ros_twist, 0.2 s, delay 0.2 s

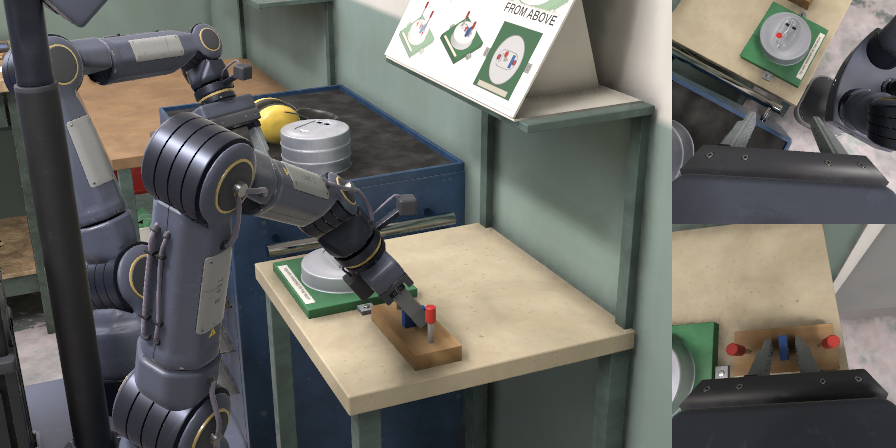R 428 -82 46, 57 0 -82, 0 -100 0, 32. L 300 336 149, 20 -46 -87, -91 -41 0, 80. Base. Camera -62 -1206 684, 30 88 -38, 94 -34 -4

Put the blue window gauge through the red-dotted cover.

right_twist: {linear: {x: 0.000, y: 0.000, z: 0.000}, angular: {x: 0.00, y: 0.00, z: 0.00}}
right_gripper: {position: 0.001}
left_twist: {linear: {x: 0.000, y: 0.000, z: 0.000}, angular: {x: 0.00, y: 0.00, z: 0.00}}
left_gripper: {position: 0.080}
cmd_vel: {linear: {x: 0.000, y: 0.000}, angular: {z: 0.00}}
